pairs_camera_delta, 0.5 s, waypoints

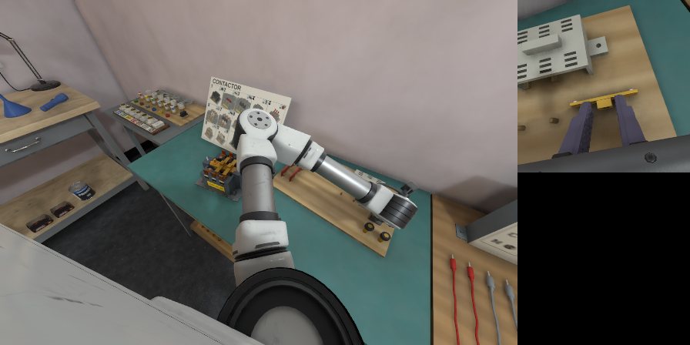R 401 124 590, 42 17 89, 75 48 -45, 28. Base. Head 20 47. Camera 552, 0 -68 -73

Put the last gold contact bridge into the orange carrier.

position x=+4 y=+0 z=+6 rotation rx=-0.3 ry=-0.1 rz=-0.1 | base forward=+0 left=+0 turn_left=+0.0
